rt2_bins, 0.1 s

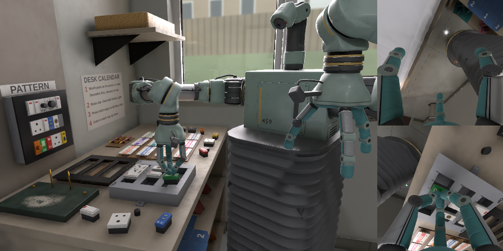R 407 -199 82, 0 0 -100, 47 -88 0, 0, tips 0 -7 147, 6 4 147, -6 4 147. L 360 221 228, 0 0 -100, 0 -100 0, 142, tips 0 82 147, 71 -41 147, -71 -41 147. Base. Camera 860 338 398, -68 -69 -24, -70 71 -3

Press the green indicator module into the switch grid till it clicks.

0 128 128 127 128 128 128 255 128 128 128 128 128 128 128 128 128 128 128 128 128 128 128 0 128 128 128 128 128 128 128 128 128 128 128 128
